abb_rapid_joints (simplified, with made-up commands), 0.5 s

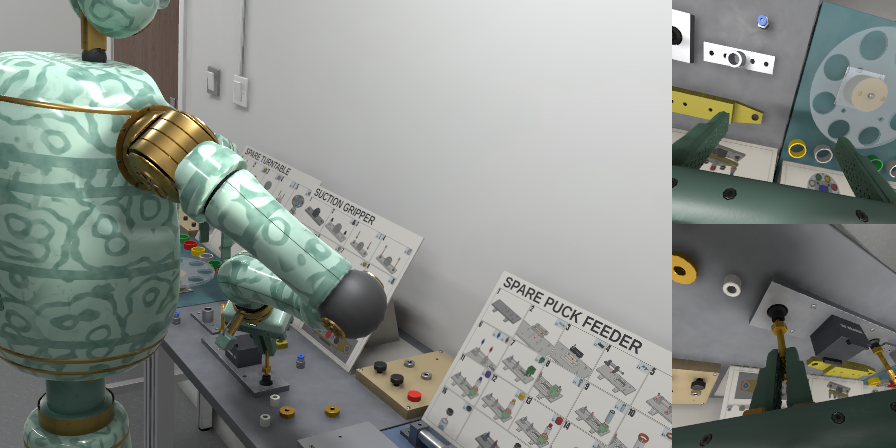R joints 44 52 -94 135 30 -79 88, 305 -134 85, 46 27 -85, -50 87 0, 7. L joints 96 46 -118 105 105 -75 71, 436 241 147, 0 0 -100, 18 98 0, 110. Torso joints 408. Base. Camera -520 -1181 741, 65 70 -30, 75 -66 7
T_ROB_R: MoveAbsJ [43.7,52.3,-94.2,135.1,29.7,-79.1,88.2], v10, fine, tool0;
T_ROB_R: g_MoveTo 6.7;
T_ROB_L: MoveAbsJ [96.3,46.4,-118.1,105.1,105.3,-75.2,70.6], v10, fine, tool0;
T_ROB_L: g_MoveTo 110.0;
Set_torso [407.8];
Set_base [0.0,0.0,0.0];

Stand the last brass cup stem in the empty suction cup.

T_ROB_R: MoveAbsJ [42.9,51.9,-94.5,133.5,28.2,-77.6,87.8], v20, fine, tool0;
T_ROB_R: g_MoveTo 0.0;
